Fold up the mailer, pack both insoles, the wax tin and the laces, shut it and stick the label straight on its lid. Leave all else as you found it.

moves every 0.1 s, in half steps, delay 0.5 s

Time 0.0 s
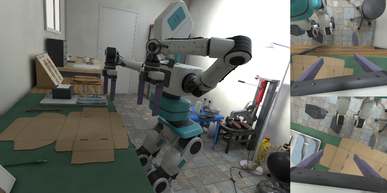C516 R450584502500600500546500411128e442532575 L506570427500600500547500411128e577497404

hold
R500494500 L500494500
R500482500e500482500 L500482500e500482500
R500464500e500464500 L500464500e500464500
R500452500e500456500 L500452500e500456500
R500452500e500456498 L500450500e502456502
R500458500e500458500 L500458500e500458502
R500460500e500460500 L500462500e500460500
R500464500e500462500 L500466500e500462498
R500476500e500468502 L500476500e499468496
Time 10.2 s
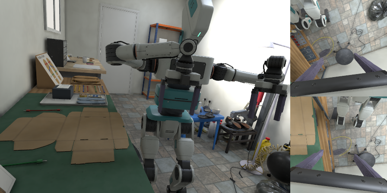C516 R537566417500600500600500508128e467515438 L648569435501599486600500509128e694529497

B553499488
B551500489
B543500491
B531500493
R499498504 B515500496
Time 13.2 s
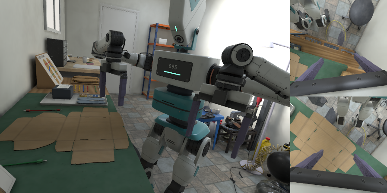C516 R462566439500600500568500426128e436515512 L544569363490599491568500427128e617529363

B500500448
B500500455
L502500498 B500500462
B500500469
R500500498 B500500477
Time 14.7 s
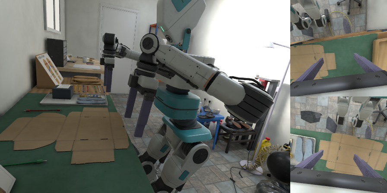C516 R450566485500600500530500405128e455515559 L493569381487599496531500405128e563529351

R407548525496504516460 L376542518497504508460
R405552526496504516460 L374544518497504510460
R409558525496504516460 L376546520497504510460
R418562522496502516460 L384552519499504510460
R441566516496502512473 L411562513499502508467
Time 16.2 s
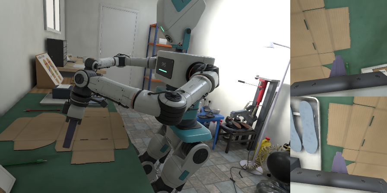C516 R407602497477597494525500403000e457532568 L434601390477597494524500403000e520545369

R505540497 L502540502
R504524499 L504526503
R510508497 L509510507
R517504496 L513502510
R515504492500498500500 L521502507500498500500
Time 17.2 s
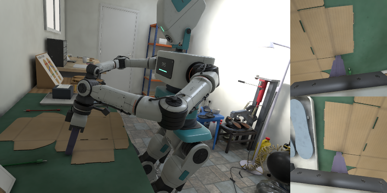C516 R409609497476597494525500403000e457536568 L436609392476597494524500403000e521548369

R505468491501492496500 L537468509501498496500
R501436490501490494540 L549436527
R511434477503488492540 L559446551500500498500
R526456457505488491540e486470458 L566480572501500496500
R537486441505488491540 L567500583501500496500
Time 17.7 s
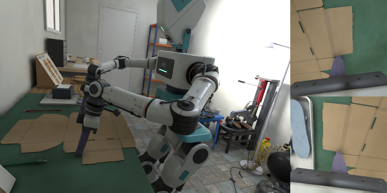C516 R413609493477597493531501405000e457536567 L446609391476597493531500405000e530549363

R544504434503488492540 L566506587501500496500
R546514432503490492540 L566510590503500496500
R546516432505490493540 L564510588503500496500
R546516432505488491540 L564510586
R546514432503488490540 L566510589503500496500e461514533
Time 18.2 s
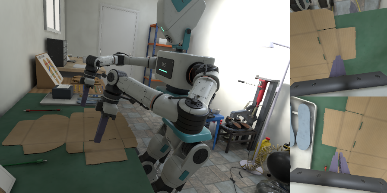C516 R417597486484599494540501408017e455530562 L461600404478597493532500405000e533546361

R548514432503488492522 L566510589e448488535
R546516434503488492500 L564510586501500496500e438472535
R539514441503490494500 L558510575e442480540
R534510450503492494500 L548506562503502496500e452482539
R526508463501494496500 L536504546e463482531
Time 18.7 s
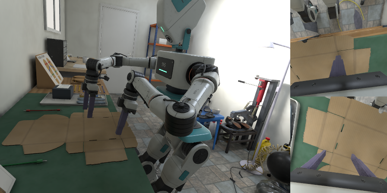C516 R429601467493600497550501413117e452531544 L479603428480598493532500405000e527551366

R516504476500496498500 L524504530e476490523
R508502489 L512502516
hold
L500500502500500498500
hold
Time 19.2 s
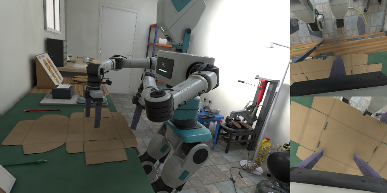C516 R441604451499600500558501419128e455533524 L495605449482598494531500405000e510546378

hold
R501520504500498500500 L498518502
R503538508 L493536505500498500500
R501540508 L493540505
R499528504 L493536505
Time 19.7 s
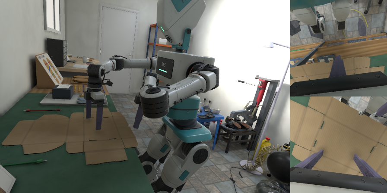C516 R442604449500600500559501419128e455533523 L497605451483598494531500405000e509546380

R500528502 L488524500
L481506495
L485490494
L488480496
L485472494
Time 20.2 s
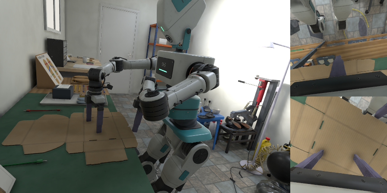C516 R443609450499600500560500420128e455536524 L496612452484598494532500405000e509549381

L481464493
L473458490499498506500
L466456487499498510500
L456458483496498512500
L446462480496500516500
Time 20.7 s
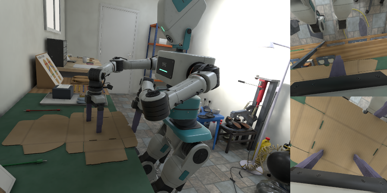C516 R443609450499600500560500420128e455536524 L494612452485599494532500405000e509549381

L438470479497500518500
L436476479499500520500
L435490476499502520500
L435504476501502518500
L439520477504502513500
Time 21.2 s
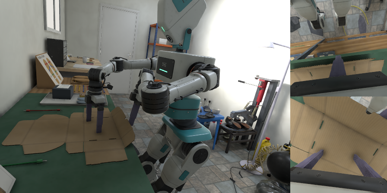C516 R443609450499600500560500420128e455536524 L487600449478597493532500405000e508541379

L444532480505502507500
L454538483
L462538484
L468538487
L468540487
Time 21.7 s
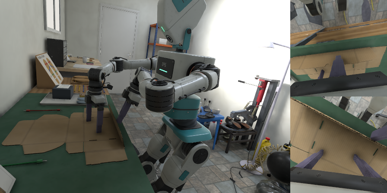C516 R443609450500600500560500420128e455536524 L473598445464593494530506405000e511539376

L471538488
L475530488
L485506492498498500500
L500480498494496497500
L516460504495496491500
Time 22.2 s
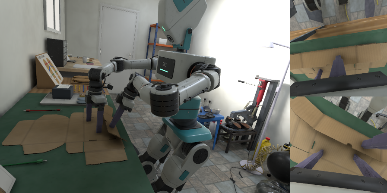C516 R443609450499600499560500420128e455536524 L467603443462592496529508405000e514542373

L533452511498498486500
L539452512499498480500
L538454506499498480500
L531450468500498486500
R500524502 L525448425
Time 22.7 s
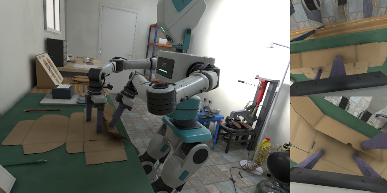C516 R443609450500600500560500420128e455536524 L467601443464593493531505405000e512541374

R500506502 L513464395503500492500
R501486506 L496486388506500489540
R511482520500504500500 L462500403506500487540
R522488531500510500500 L430504425506500487540
R524498540500514500500 L405508446506500487540
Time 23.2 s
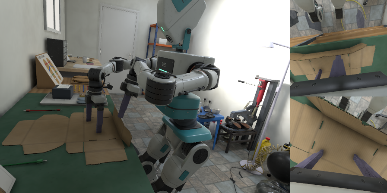C516 R443609450500600500560500420128e455536524 L478586437478597492533500405000e514532371

R525504538500514500500 L393518460506500489540
R517514525 L397540473504500488540
R505522509 L406558480503500490540
R500526500 L419564486503500494540
R500526498 L435560490501500496540
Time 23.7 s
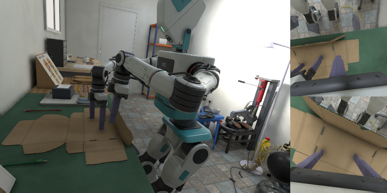C516 R446607455500600500556500417128e454535529 L468584414488599498533502406006e527531361

R500528500 L450546495500500500531
L464534497
L480520499
hold
hold
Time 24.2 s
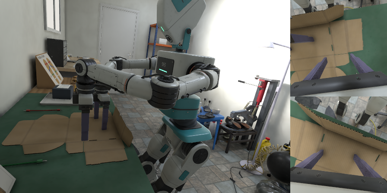C516 R448609460499600500552500414128e454536534 L442598407499600504533504406117e511535375

hold
hold
hold
L494504499
hold
